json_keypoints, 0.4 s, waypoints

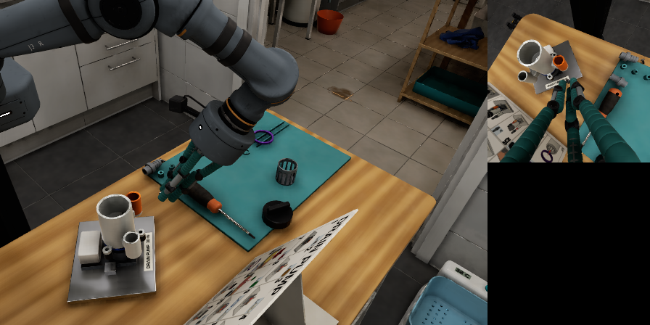R 446 256 117, -36 -44 -82, -91 36 21, 11. Base. Camera 878 -79 672, -46 60 -65, 74 67 8
{"arm": {"points": [489.8, 308.7, 215.9, 460.2, 250.7, 113.9, 432.0, 262.0, 120.4]}, "base": [0.0, 0.0, 0.000]}

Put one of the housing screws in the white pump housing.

{"arm": {"points": [518.8, 268.3, 184.8, 478.9, 197.3, 95.6, 454.3, 204.3, 105.3]}}
